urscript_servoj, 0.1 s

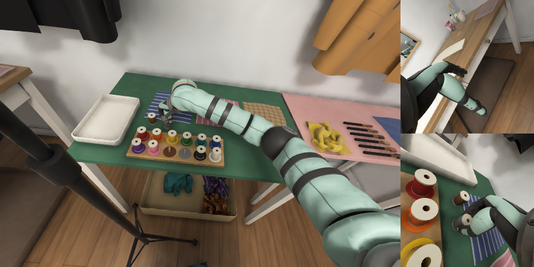R joints 77 38 -48 77 70 -75 49, 692 -93 32, 0 0 -100, 92 38 0, 22, tips 13 21 104, 17 55 105, 3 56 105. L joints 68 131 -66 124 90 -61 93, 432 529 167, 0 -1 -100, -71 -70 0, 81, tips 13 10 103, 18 -89 104, 3 -89 105. Torso joints 112. Base. Head -20 32. Camera 241 -29 486, 59 -29 -75, -32 -94 11
servoj([1.3431, 0.6684, -0.8417, 1.3514, 1.2220, -1.3095, 0.8526]) # right
rq_move(185) # right
set_thumb([0.013, 0.021, 0.104]) # right
set_index([0.017, 0.055, 0.105]) # right
set_middle([0.003, 0.056, 0.105]) # right
servoj([1.1929, 2.2940, -1.1453, 2.1562, 1.5769, -1.0566, 1.6191]) # left
rq_move(0) # left
set_thumb([0.013, 0.010, 0.103]) # left
set_index([0.018, -0.089, 0.104]) # left
set_middle([0.003, -0.089, 0.105]) # left
set_torso([0.112])
set_base([0.000, 0.000, 0.0000])
set_head([-0.3475, 0.5585])

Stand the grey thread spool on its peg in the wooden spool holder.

servoj([1.3473, 0.6710, -0.8399, 1.3560, 1.2280, -1.3178, 0.8569]) # right
rq_move(232) # right
set_thumb([0.013, 0.031, 0.102]) # right
set_index([0.017, 0.049, 0.103]) # right
set_middle([0.004, 0.053, 0.104]) # right
set_base([0.000, 0.000, 0.0003])
set_head([-0.3464, 0.5604])
